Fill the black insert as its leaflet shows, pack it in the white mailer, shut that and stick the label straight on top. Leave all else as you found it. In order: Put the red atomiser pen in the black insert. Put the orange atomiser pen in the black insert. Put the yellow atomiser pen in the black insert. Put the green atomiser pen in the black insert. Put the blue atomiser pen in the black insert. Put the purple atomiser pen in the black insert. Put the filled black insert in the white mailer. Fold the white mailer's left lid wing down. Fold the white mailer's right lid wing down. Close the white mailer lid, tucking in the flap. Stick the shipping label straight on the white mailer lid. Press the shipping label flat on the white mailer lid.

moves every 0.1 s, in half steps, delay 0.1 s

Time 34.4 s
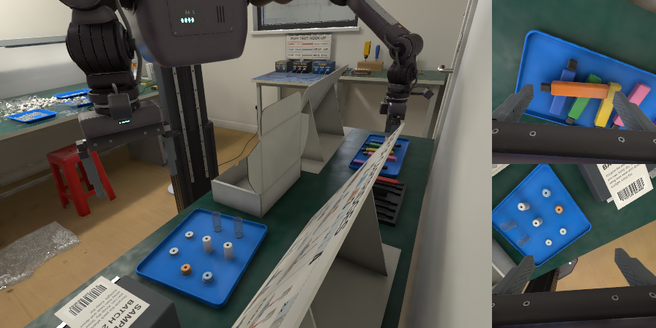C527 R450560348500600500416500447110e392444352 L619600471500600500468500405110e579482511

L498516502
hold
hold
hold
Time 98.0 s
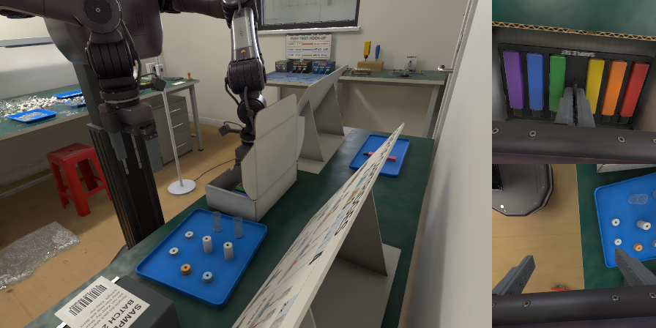C527 R438566380500600500583500444110e372473357 L501603410500600500555500583003e495493473

R499498504
hold
R499498504500498500460 L499500504500500500523
R499498504500498500460
R500498502500500500460
hold
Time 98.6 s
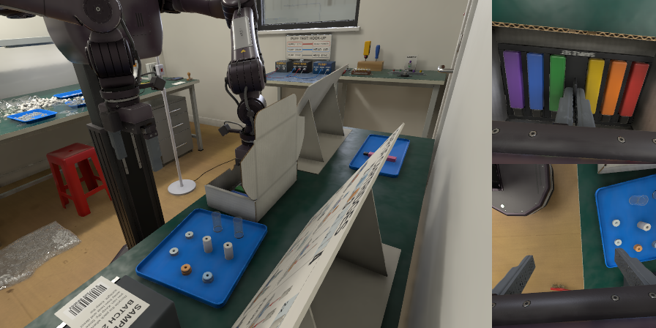C527 R438566380500600500584500445106e372473357 L501603410500600500555500583005e495493473

R500498502500500500460
R499498504500500500460
R499498504500500500460
R499498504500500500460
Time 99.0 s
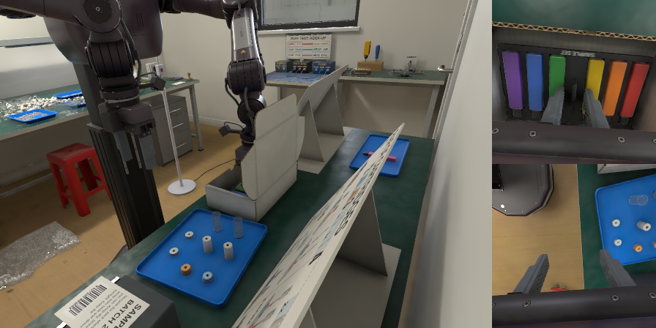C527 R438566380500600500583500445070e372473357 L501603410500600500555500583026e495493473

R500498502500500500460
R500498502498500500471
hold
R499500504500500500500
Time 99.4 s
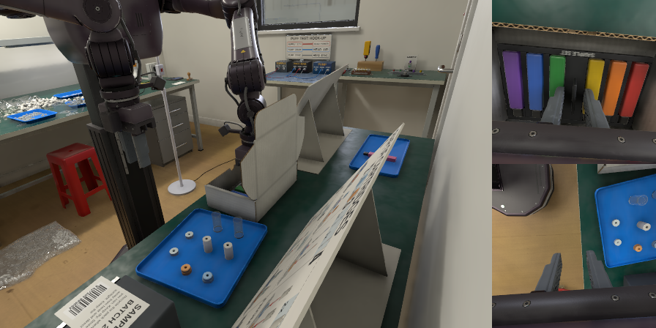C527 R438566380500600500584500445026e372473357 L501603410500600500555500583026e495493473

R500498502500498500500 L500494502
R504496499500488500500e510486502 L500474502
R514496492500476500500e520474504 L499452504500502500500
R523494488500464500500e526478505 L500434510500510500500
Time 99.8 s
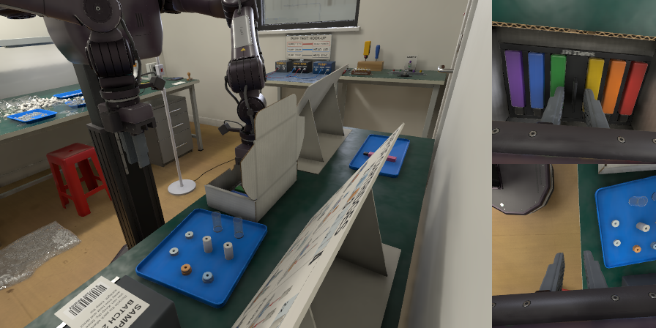C527 R438566379500600500587500451026e374471357 L501600410500600500556500583026e497490475

R527492485500454500500 L497424514500522500500
R532492482500444500500 L496426522500556500500e517436516
R534492480498438498500 L493432527500588500500e513428517
R534492480498434498500 L494434531502602500500e510428520
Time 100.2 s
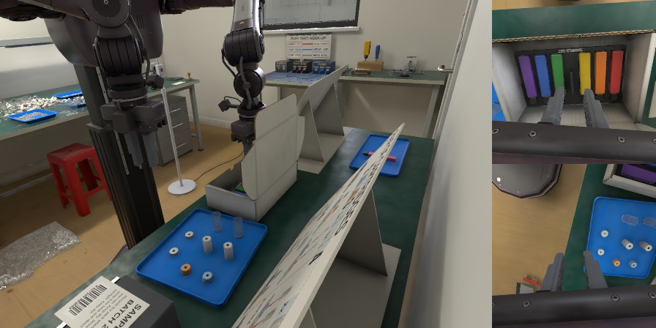C527 R445565375500600500599500487026e380467358 L500584413501600500579500561026e502476480

R534490482500434500500 L498436534502604502500e506432522
R538490483500434500500 L504440533502604502500e502438521
R544490480498434498500 L510444532500604500500e498440520
R544490482498436500500 L514450531500604500500e501456525
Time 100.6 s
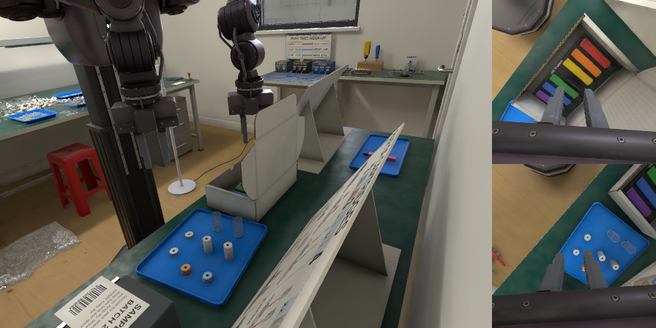C527 R454563370500600500593500537026e387464361 L500570420500600500599500485026e503461486

R539490487500436500500e542496514 L517452528500604500500e503468527
R540490491500434498500 L521454528500604500500e503474527
R540490493500434498500 L521456526502604500500e505480527
R540490495498434500500 L524462525500604500500e502480523
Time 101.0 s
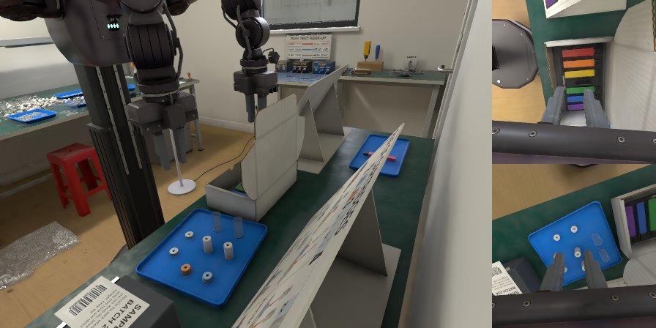C527 R463561367500600501563499578026e395462364 L505560426500600500558500419026e504454493

R539492497498434500500 L526466523500606500500e502486521
R540492502500436500500 L527472521500604500500e505498517
R542490504500436500500 L527478517500604500500e505500515
R546490507500434498500 L530484516500606500500e504504509
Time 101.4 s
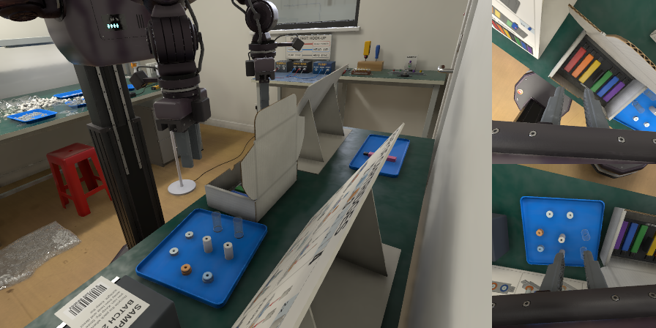C527 R473560366499600500518500598026e405459370 L511553430500600500481500402026e505451499

R547490509500434498500e549504532 L530490514500606500500e503506505
R543490508500434498500e545514529 L530496512500604500500e504508501
R539492509500434500500e541514530 L531498508500604500500e503510496
R537492511498436500500e543514532 L530502504500604500500e501512492
